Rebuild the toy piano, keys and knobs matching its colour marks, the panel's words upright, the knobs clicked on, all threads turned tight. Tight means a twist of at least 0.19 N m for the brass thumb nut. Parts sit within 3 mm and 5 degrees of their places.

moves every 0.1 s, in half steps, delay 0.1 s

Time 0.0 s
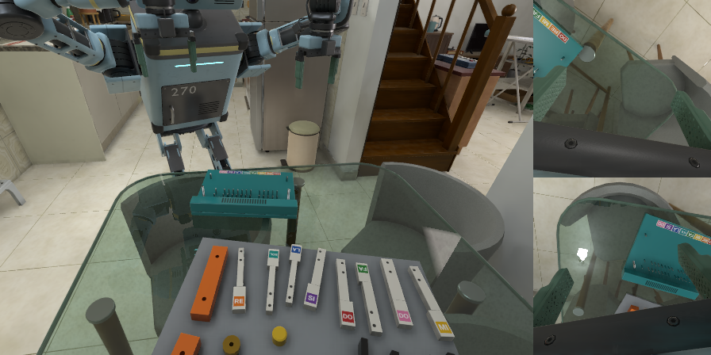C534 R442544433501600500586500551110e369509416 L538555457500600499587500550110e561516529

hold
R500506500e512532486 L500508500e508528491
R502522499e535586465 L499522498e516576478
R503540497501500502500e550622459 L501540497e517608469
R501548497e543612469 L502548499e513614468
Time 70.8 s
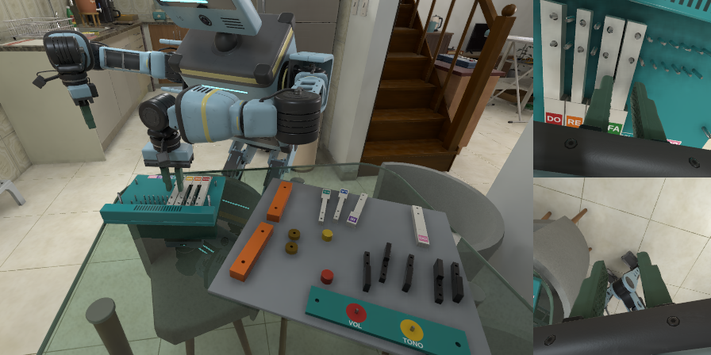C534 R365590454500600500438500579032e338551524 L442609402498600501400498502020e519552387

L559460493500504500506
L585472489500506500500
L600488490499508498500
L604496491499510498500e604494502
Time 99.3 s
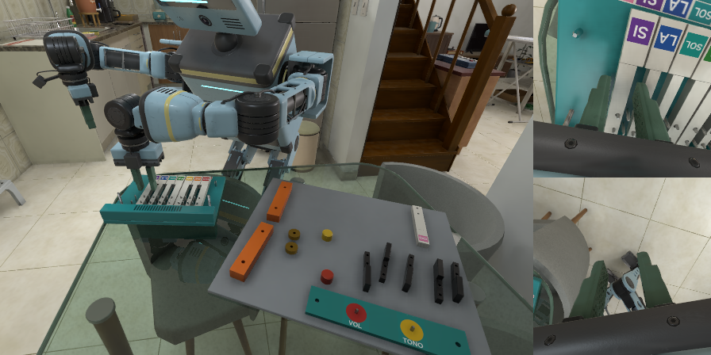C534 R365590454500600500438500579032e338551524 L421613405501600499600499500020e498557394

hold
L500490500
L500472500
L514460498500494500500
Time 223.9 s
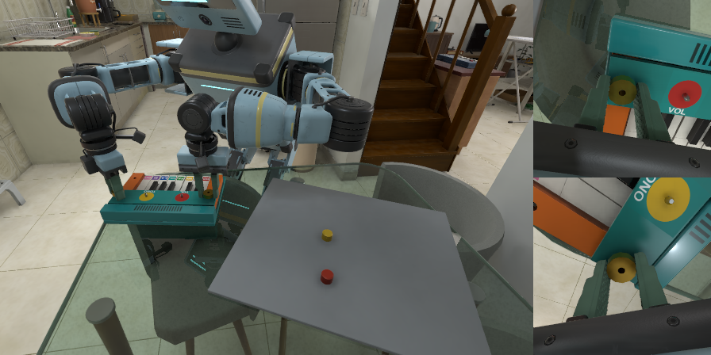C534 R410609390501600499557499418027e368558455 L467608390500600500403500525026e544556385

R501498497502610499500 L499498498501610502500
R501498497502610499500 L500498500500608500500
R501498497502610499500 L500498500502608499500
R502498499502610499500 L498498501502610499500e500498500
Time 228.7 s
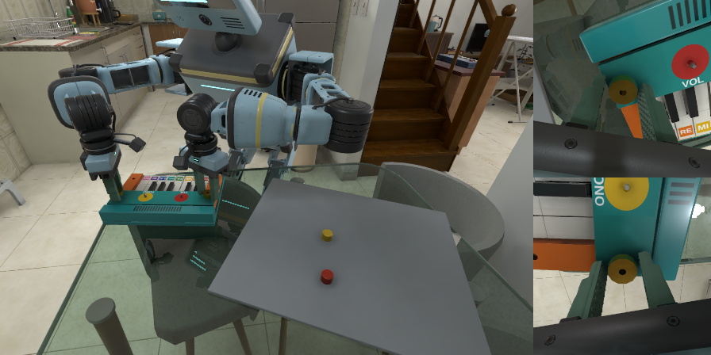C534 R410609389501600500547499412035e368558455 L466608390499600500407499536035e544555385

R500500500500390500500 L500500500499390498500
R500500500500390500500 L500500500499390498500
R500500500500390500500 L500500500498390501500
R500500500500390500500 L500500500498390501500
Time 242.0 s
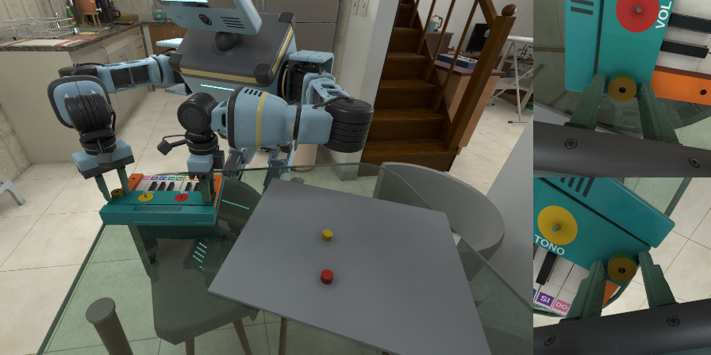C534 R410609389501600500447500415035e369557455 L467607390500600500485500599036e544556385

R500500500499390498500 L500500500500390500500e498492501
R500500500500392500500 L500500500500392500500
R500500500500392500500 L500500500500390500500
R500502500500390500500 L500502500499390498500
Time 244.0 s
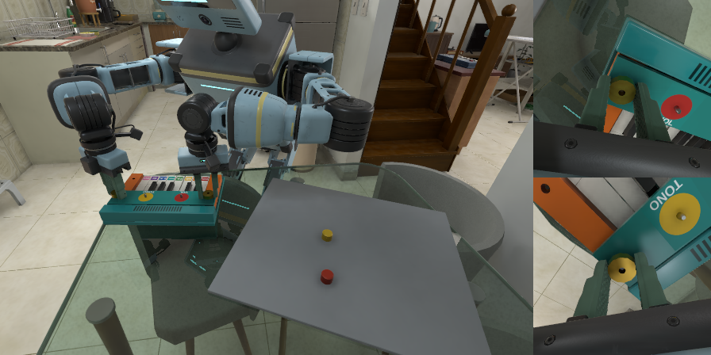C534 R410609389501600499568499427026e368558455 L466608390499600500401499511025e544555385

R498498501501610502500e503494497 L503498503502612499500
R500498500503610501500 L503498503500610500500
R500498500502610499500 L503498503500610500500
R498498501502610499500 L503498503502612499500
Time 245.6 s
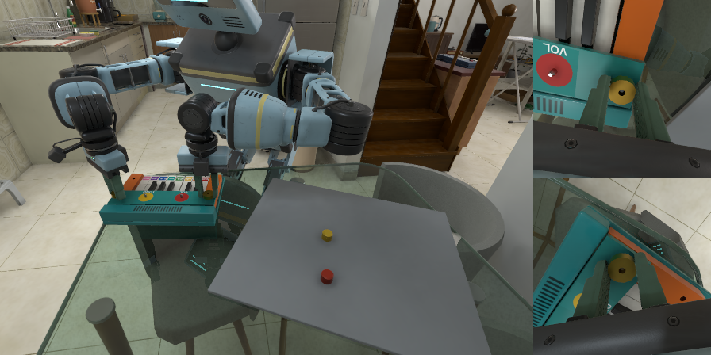C534 R410609389500600500447500585026e369558455 L466608391499600500595501470025e544557385

R500498500499610498500 L501498497500610500500
R500498500499610498500 L501498497500610500500
R500498500499610498500 L501498497500610500500
R500498500499606498500 L499498498500606500500e500496500
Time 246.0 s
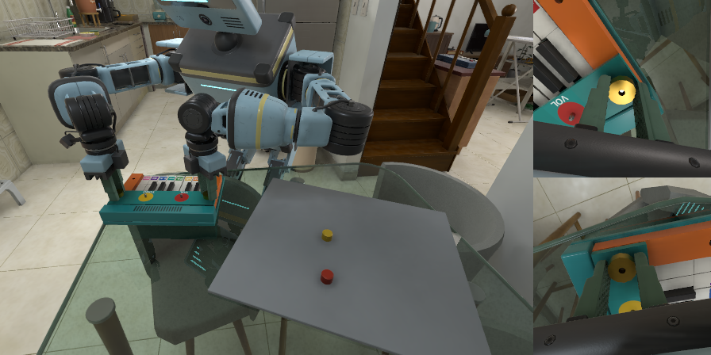C534 R410609389500600500517500599026e369558455 L467608390499600500552500414025e544558385

R500498500499586498500 L499498498500586500500
R500498500500562500500 L499498498500562500500
R500498500500534500500 L500498500500534500500
hold
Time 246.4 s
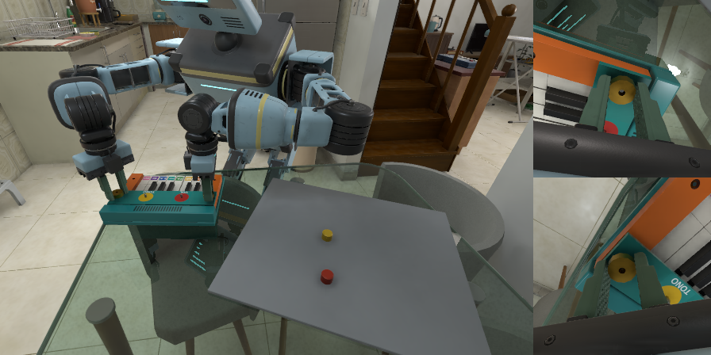C534 R410609389501600500561499579026e369558455 L467608390499600500506500400025e544557385

hold
R498498501500478500510 L500498500500476500510
R498498501500450500509 L500498500500450500500
R500500500500422500500 L500498500500424500500
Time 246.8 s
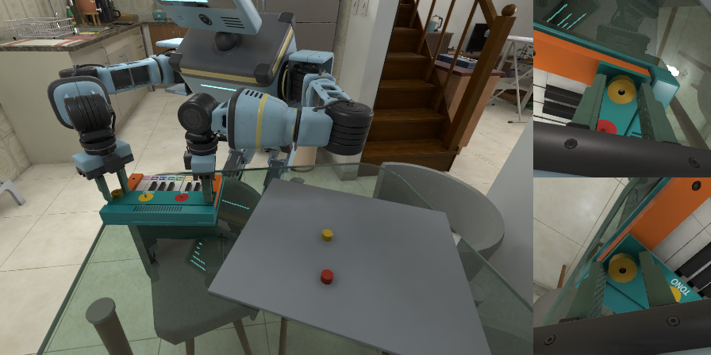C534 R410609389501600500539500592035e369558455 L467607390499600500530500405035e544557385

R502500499499402498500 L500500500500402500500e500494500
R502500499499392498500 L500500500500392500500
R500500500500390500500 L500500500500390500500
R500500500498390501500e501492497 L500500500500390500500
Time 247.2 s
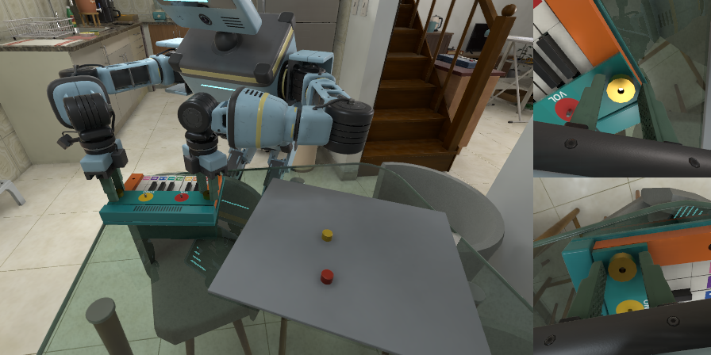C534 R410609389501600500460500592035e369558455 L467607390499600500590500456035e544557385

R500500500498390501500 L500500500500390500500
R498500501500390500500 L500500500500390500500
R500500500500390500500 L500500500500390500500e500494500
R500500500500390500500 L500500500500390500500
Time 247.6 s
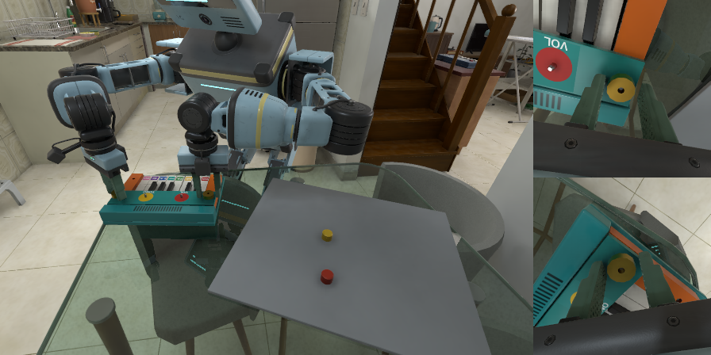C534 R410609389501600500409501542035e369558455 L467608390500600500596500527035e544557385

R500500500500390500500 L500500500500390500500
R500500500500390500500 L500500500500390500500
R500500500500390500500 L500500500500390500500e500494500
R500500500500390500500 L500500500500392500500
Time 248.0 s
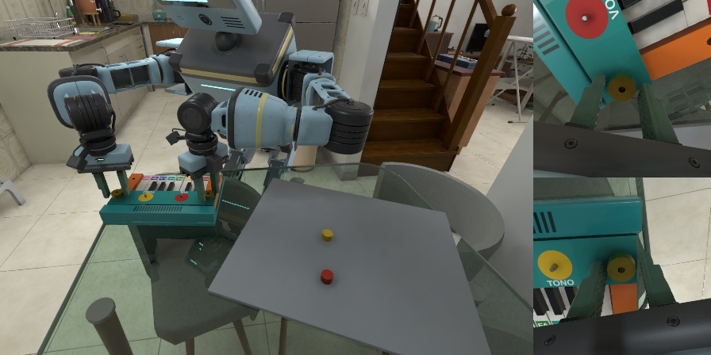C534 R410609389501600500408501461035e369558455 L467608390500600500545500590035e544556385

R500500500500392500500 L500500500500392500500
R500500500499392498500 L500500500500390500500
R500500500499390498500 L500500500500390500500
R500500500500390500500e500492500 L500500500500390500500e503494501
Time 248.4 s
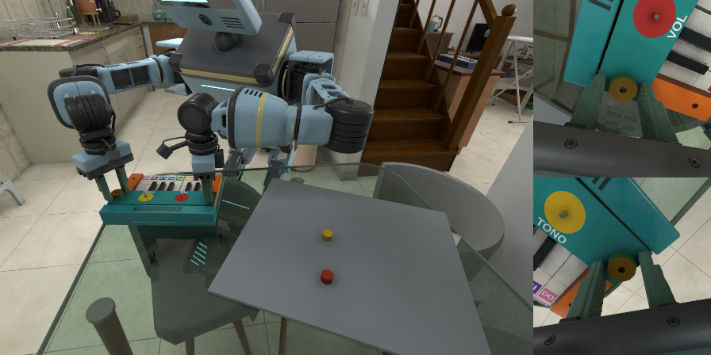C534 R410609389501600500466500406035e368558455 L467607390499600500465500594035e544556385

R500500500500390500500 L500500500499390498500
R500500500500390500500 L500500500499390498500
R500500500500390500500 L501502502500390500500
R500500500500390500500 L500500500500390500500e500496500
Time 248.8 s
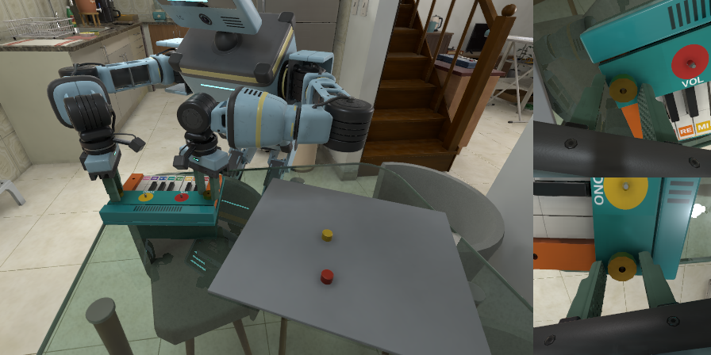C534 R410609389501600500547500412035e369557455 L467608390499600500407499536035e544556385

R500500500500390500500 L500500500500390500500
R500500500500390500500 L500500500499392498500
R500500500500390500500 L500498500499390498500
R500500500500392500500 L500500500500390500500e498492501
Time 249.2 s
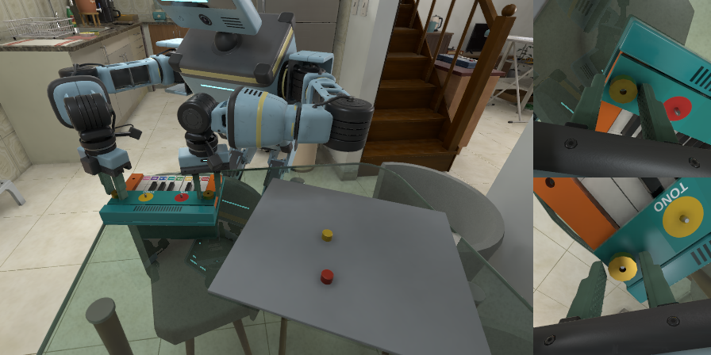C534 R410609389501600500597499475035e369558455 L467607390500600500410500456035e544555385

R500500500500396500500 L500500500498394501500
R500500500500414500500 L500500500498414501500
R500500500500440500483 L500500500500442500484
R500500500500488500500 L500500500502490499500
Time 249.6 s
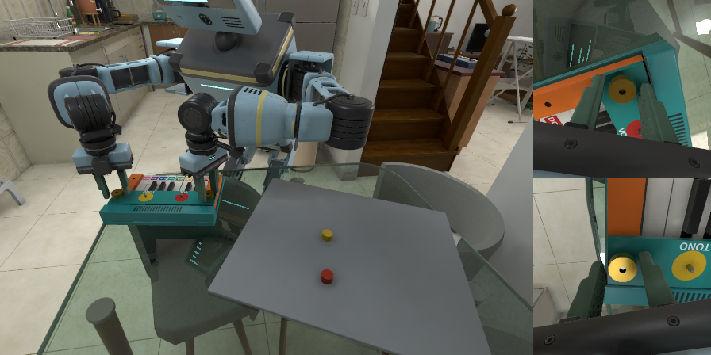C534 R410609389501600500593499538033e369558455 L467608390499600500454499411034e544554385

R500500500500536500500 L500500500500536500500
R498500501500576500500 L500500500500574500500
R498500501500598500500e500494500 L501500502502598499500e502498499
R498500501500608500500 L501500502500608500500
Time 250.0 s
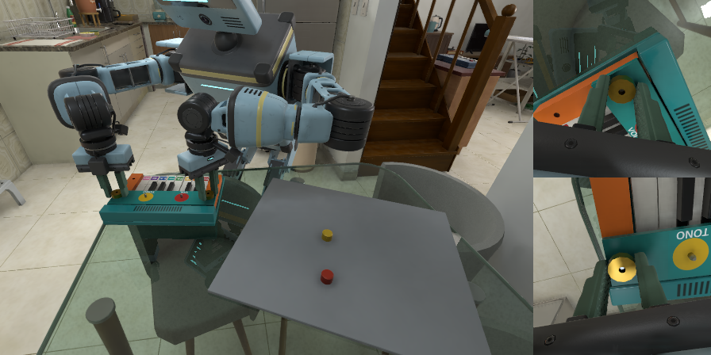C534 R410609389501600500600499491027e368557455 L466607390499600500418499442027e544555385

R498500501500610500500 L501500502500610500490
R498500501500610500500 L501500502502610499500
R498500501500610500500 L501500502502608499500e500500500
R498500501500608500500 L503500501502608499500
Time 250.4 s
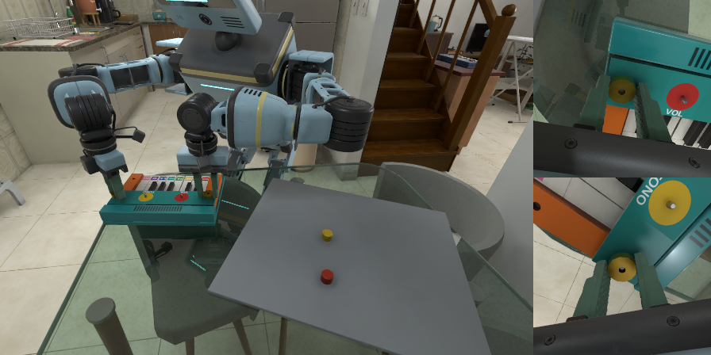C534 R410609389501600500561499420027e368558455 L466608390499600500402499520027e544555385

R498500501500604500500 L503500503502606499500
R498500501500586500500 L503500503502586499500
R498500501500562500500 L503500503502562499500
R498500501502534499500 L503500501500534500500
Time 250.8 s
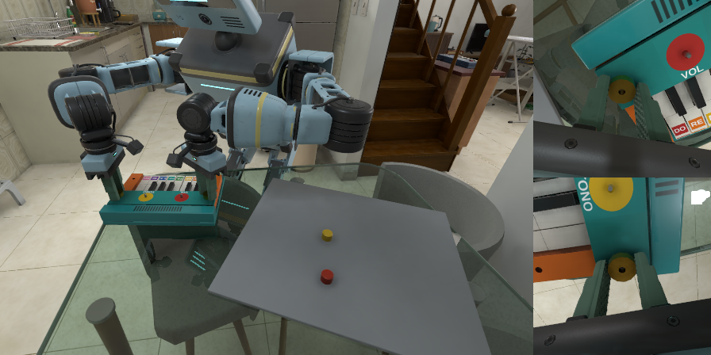C534 R410609389501600499501499400027e368558455 L466608390499600500434500575027e544556385

hold
R498500501500502500500 L504500501
hold
hold
R498500501502520499500 L504500501502520499500
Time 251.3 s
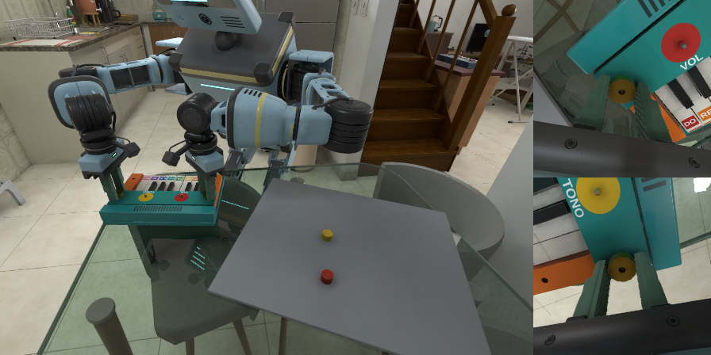C534 R410609389501600499496499400027e368558455 L466608390499600500438500579027e544556385

R498500501502546499500 L504500501502546499500e500496500
R498500501500572500500e498494501 L504500501502570499500
R498500501502590499500 L504500501502590499500
R498500501502600499500 L504500501502600499500
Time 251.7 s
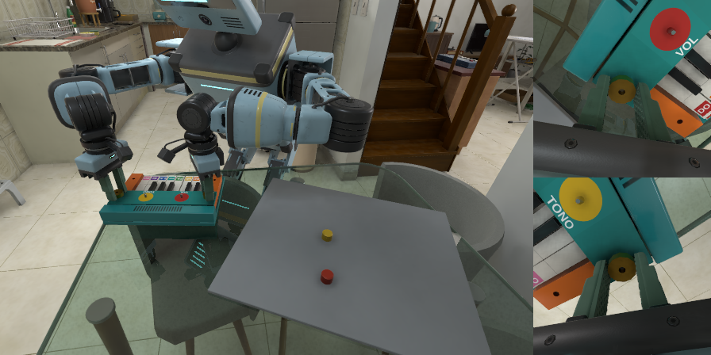C534 R410609389501600499456500410027e368557455 L466608390499600500474500597027e544556385

R498500501502602499500 L504500501500602500500
R498500501502602499500 L504500501500602500500e504496501
R498500501502602499500 L504500499499602498500
R498500501502604499500 L504500499499602498500
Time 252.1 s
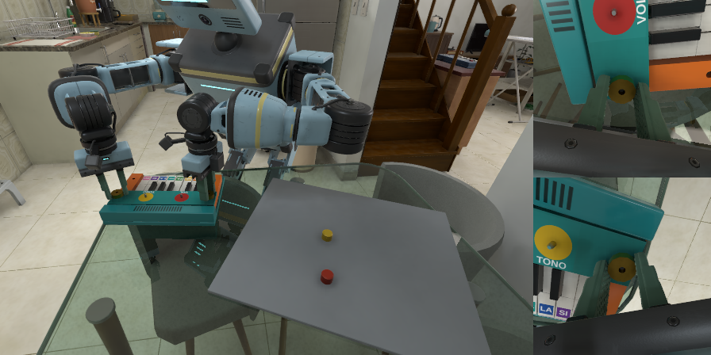C534 R410609389501600499407500464027e369558455 L466608390499600500549501587027e544556385

R498500501502602499500 L504500499499598498500
R500500500500586500500 L504500499500580500500
R499500498500564500500 L504500499500560500500
R499500498500536500500 L504500499499536498500
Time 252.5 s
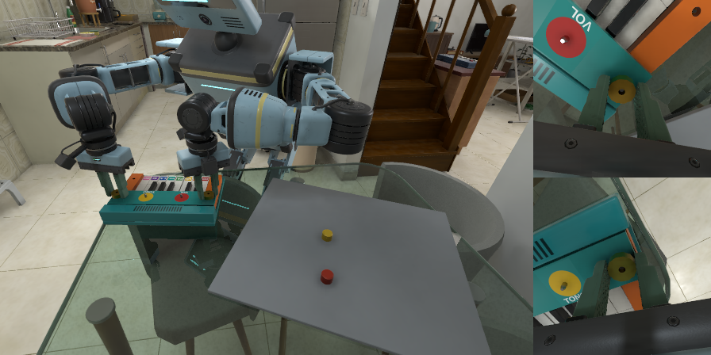C534 R410609389501600500404501528027e369558455 L466608390499600500591501542027e544557385

R497500499500514500490
hold
hold
hold
hold
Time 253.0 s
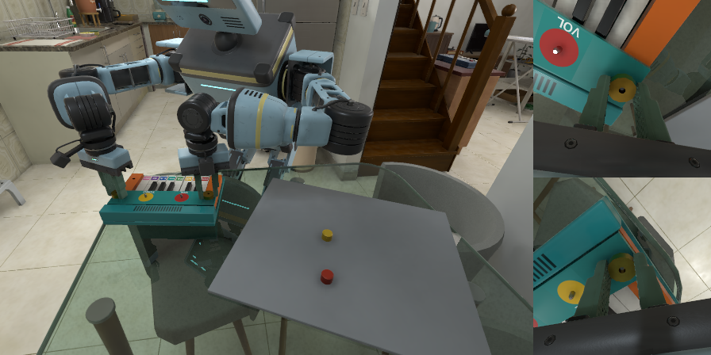C534 R410609389501600500407501536025e369558455 L466608390499600500595501532026e544557385

R500500500500538500500 L503500501502534499500e500494500
R498500501500566500500e497494503 L503500501502562499500
R498500501500550500500 L501500502500548500500
hold
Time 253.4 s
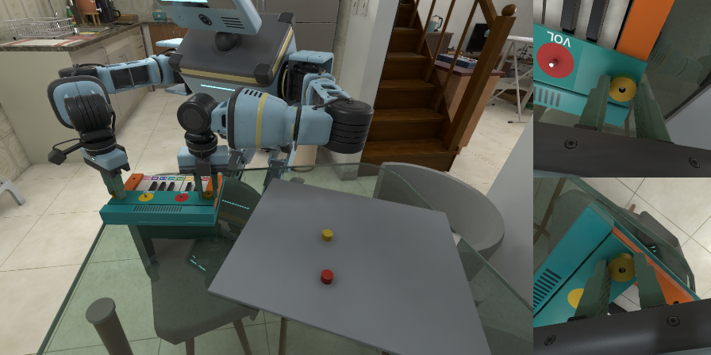C534 R410609390501600500420501560025e368557455 L466608390499600500600501506026e544556385

hold
hold
R499500498498510501511 L502500506502506499511
hold
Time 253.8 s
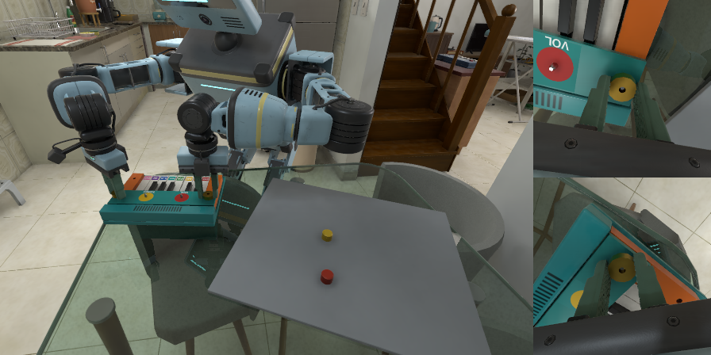C534 R410609390501600500421501561026e368557455 L466608390499600500600501505028e544556385

hold
hold
R500490500 L499490498500502500503
R500474500 L499472498
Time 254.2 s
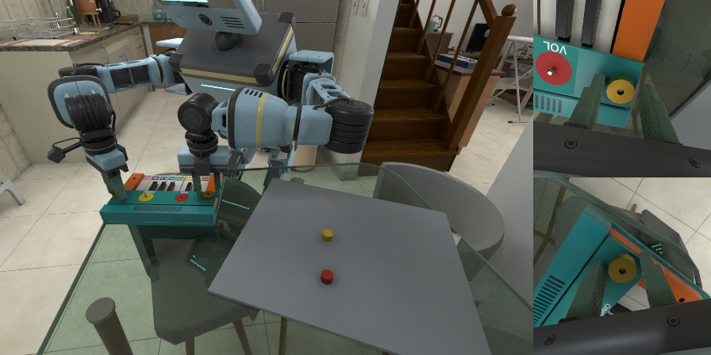C534 R410608389501600499423501564036e368557455 L467607390499600500600501502039e544556385

R492460513 L517464494
R476458535 L551470483
R460462557 L580480474500498500500
R448472574 L596490471
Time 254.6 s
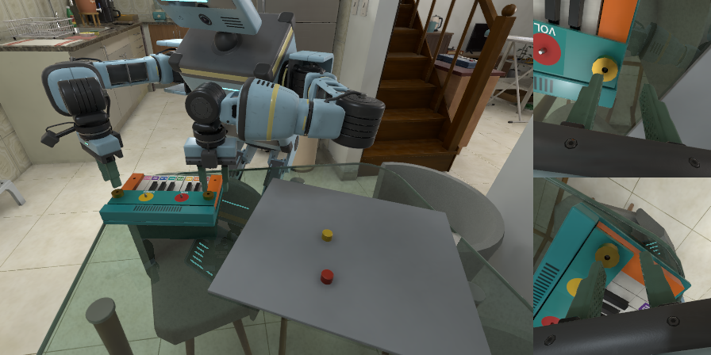C534 R405599396501600499423501564036e362553461 L476600387499600500600501503039e554554387

R443480582 L603498466
R441484584 L603502466501498497500e593502535
R441484584 L603500466e586500539
R441484584 L601498467500498500500e586500545
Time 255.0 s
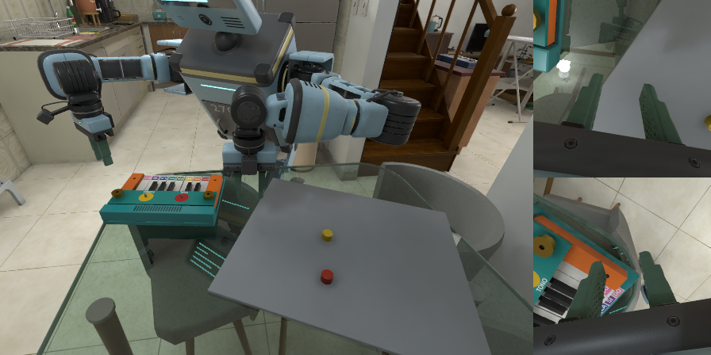C534 R391595417501600499423501564036e349553478 L502600378500600500600500504039e574555394

R441484584 L603500466500498500500e579502548
R441484584 L603500466e569502549
R439484583503500501500 L600502465499498498500
R441484583 L595508469
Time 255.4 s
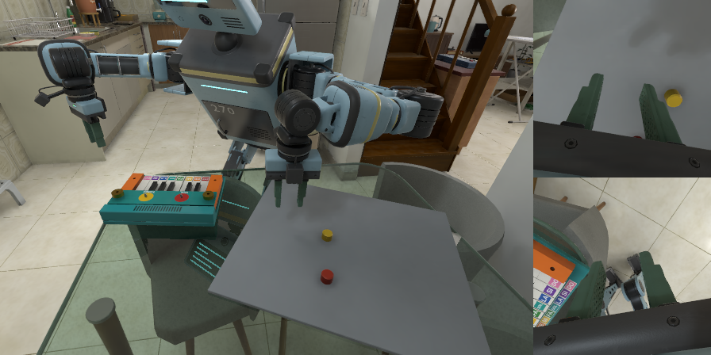C534 R378591435500600499423501564036e340552499 L524601370500600500600500505039e591555405

R443486582 L587520471500498500500
R445484577 L576530475500498500500
R456488565 L553540483
R467492547 L529542491
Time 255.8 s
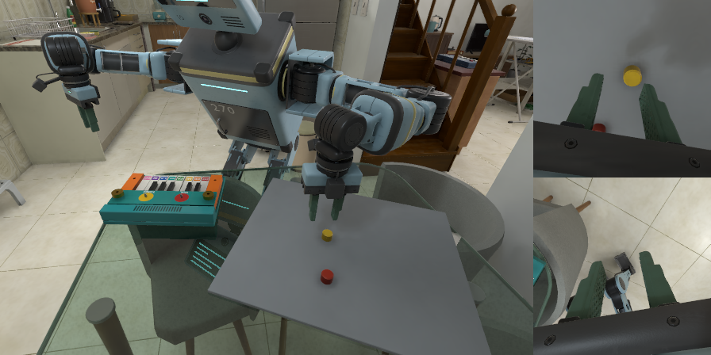C534 R368588450500600499423501564036e338553519 L538606366500600500600500506039e599557413

R480496528 L511532494
R491498511
L500504500
L498500501
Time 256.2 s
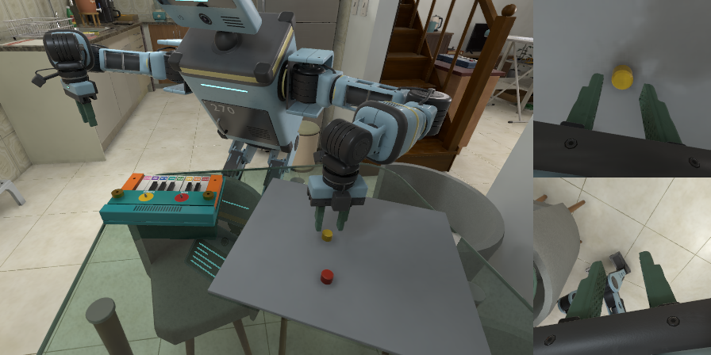C534 R365588453500600500423500564036e338553523 L539611365500600500600500506039e599558414

hold
hold
L500500500
hold
R499502498
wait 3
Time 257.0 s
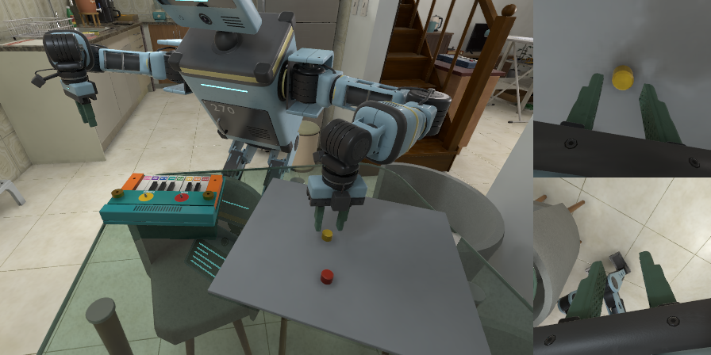C534 R365588453500600500423500564036e338553523 L539611365500600500600500506039e599558414

L502514499
L502526499
L502530499
L500526500
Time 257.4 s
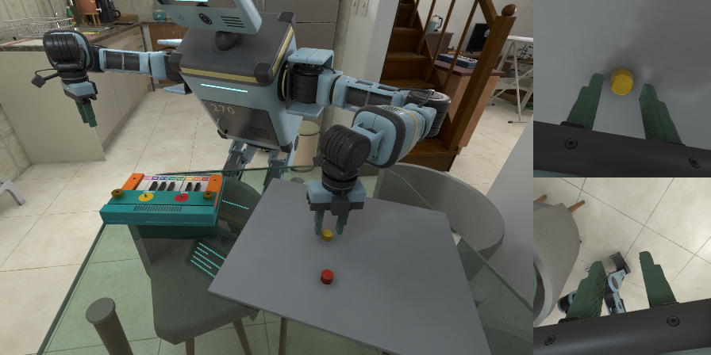C534 R365588453500600500423500564036e338553523 L539615365500600500600500506039e599559414

L500516500
hold
hold
L501500502500500500473
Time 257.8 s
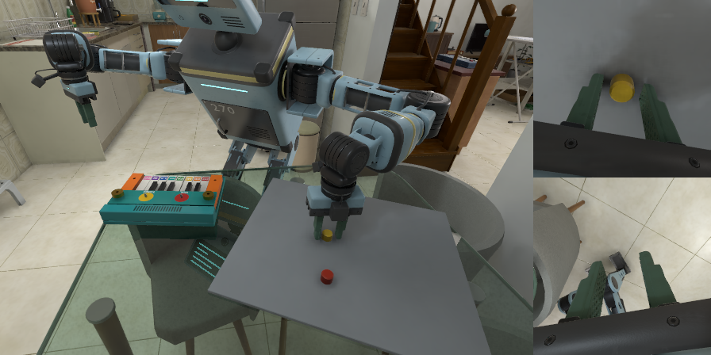C534 R365588453500600500423500564036e338553523 L539617365500600500600500506039e599560414

hold
L500500500
hold
hold
hold
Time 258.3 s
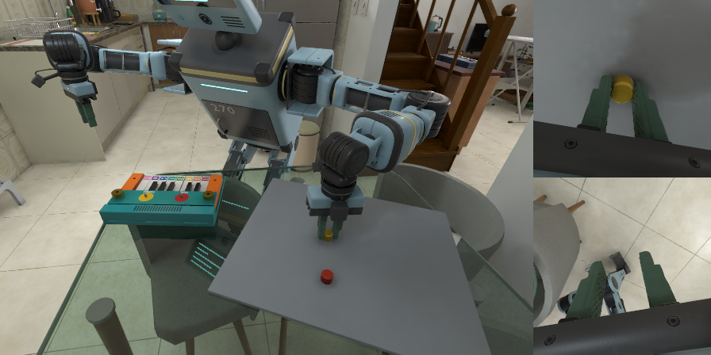C534 R365588453500600500423500564036e338553523 L539617365500600500600500506023e599560414

hold
hold
L499502498
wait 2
L500482500
L498460501
L482436504
L463424508
